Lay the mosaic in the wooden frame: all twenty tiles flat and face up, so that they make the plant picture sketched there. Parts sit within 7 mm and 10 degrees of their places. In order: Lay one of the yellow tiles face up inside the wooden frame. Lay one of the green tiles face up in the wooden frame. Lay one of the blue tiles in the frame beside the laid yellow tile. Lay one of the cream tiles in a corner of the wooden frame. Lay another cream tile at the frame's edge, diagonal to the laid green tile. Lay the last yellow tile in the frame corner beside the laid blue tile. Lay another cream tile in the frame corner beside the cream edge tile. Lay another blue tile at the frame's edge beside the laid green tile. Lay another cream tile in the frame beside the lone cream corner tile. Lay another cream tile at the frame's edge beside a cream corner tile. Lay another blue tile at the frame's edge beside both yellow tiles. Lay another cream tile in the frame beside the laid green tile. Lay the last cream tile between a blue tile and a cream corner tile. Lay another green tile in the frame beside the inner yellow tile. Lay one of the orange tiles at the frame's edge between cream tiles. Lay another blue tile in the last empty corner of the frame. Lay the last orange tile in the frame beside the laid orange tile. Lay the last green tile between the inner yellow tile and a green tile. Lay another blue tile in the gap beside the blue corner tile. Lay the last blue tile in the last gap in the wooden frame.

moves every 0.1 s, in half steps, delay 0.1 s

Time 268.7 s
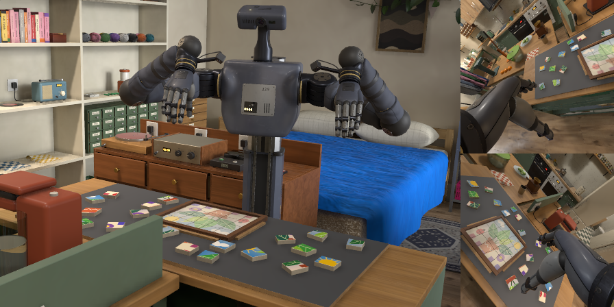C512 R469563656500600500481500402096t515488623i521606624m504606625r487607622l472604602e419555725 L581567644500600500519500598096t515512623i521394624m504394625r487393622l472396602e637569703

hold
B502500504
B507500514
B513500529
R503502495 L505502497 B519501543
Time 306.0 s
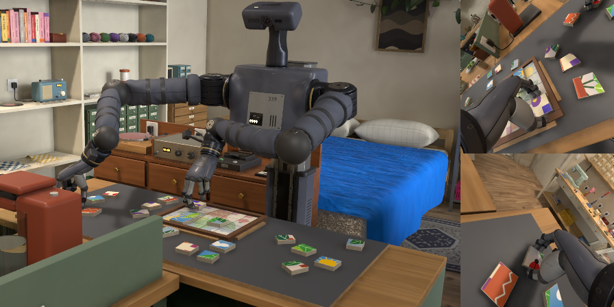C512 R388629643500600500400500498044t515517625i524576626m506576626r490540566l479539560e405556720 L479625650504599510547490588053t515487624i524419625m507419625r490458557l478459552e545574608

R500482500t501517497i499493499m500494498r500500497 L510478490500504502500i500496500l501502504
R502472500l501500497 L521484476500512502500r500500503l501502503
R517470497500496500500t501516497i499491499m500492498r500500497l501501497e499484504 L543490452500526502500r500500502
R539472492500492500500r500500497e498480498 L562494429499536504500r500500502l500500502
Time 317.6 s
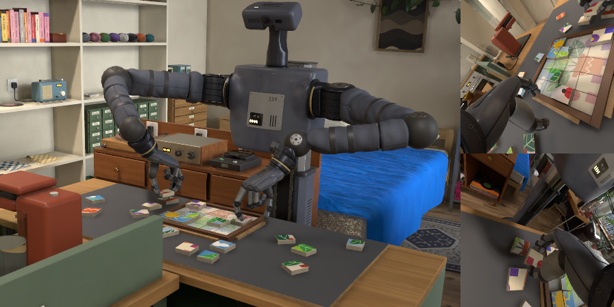C512 R458620654505600498586497552034t515523624i523572625m506572625r490541557l478542552e409545706 L523620604497600495594505533059t515490624i524416626m506417626r490460566l479461559e627558606

R604502455499554494500r499501499e513496466 L605500467501536496500
R604502455499554494500 L605500467501536496500
R604500455501554494500 L605502467503536497500
R606502453502554492500 L607504468503536497500
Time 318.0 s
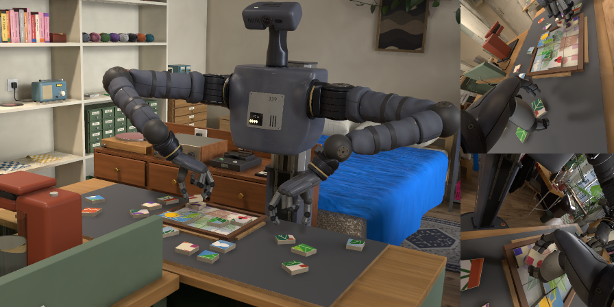C512 R481620644507600496599494513034t515523624i523572625m506572625r490542556l478542551e412544698 L547620597498600497600502508059t515490624i524416626m506417626r490460566l479461559e646554621

R606504453500556492500 L607506470503536497500
R606506453499556494500 L605508469502536498500
R597506457501550494500 L596512471500534498500
R583506465501540494500 L583514475500530498500
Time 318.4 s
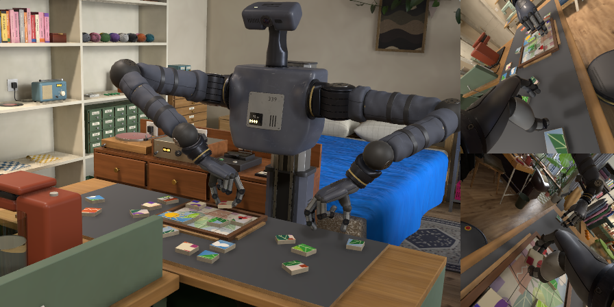C512 R505621634510599495595489471034t515523624i523572625m506572625r490542556l478542551e423534682 L571621590499600499598501482059t515490624i524416626m506417626r490460566l479461559e654553631

R556506475501530496500 L557510482500520498500
R530504484498518498500 L531506490500512498500
R509502494498508498500 L511502498
L500500502
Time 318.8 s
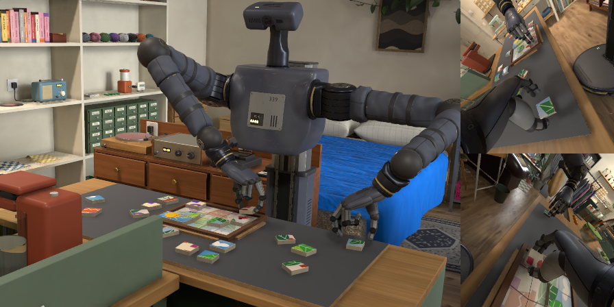C512 R519622628511599494586487450034t515523624i523572625m506572625r490542556l478542551e445519669 L585623586499600500594501466059t515490624i524416626m506417626r490460566l479461559e654553632

R498500500498500500500
hold
hold
hold
